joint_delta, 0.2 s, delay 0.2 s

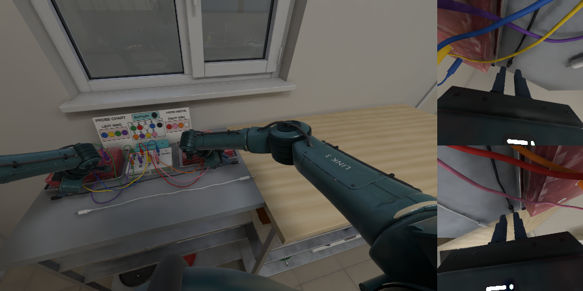R joints 79 8 -104 60 55 -102 -29, 573 -174 47, 17 -68 -71, 97 0 24, 15. L joints 92 35 -124 72 62 -82 -34, 568 415 48, 12 69 -71, -97 -7 -24, 19. Torso joints 375. Base. Head -14 39. Camera 112 -21 515, 75 -19 -63, -25 -97 0

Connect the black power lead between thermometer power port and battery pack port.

R486537490494483540481500 L468544521485446552457495 B500500500
